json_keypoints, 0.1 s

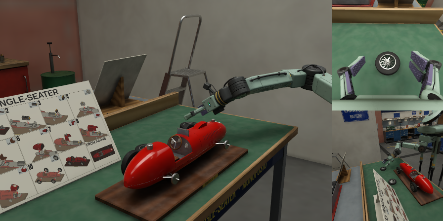R 859 57 70, 82 0 -57, 0 -100 0, 108. Base. Camera 106 1239 508, 58 -76 -29, -80 -60 -1
{"arm": {"points": [761.1, 56.7, 138.4, 859.3, 120.7, 69.6, 859.5, -7.3, 69.8]}, "base": [0.0, 0.0, 0.000]}

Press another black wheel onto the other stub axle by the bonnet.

{"arm": {"points": [771.3, 56.2, 118.2, 869.8, 120.1, 49.5, 869.9, -7.9, 49.9]}}
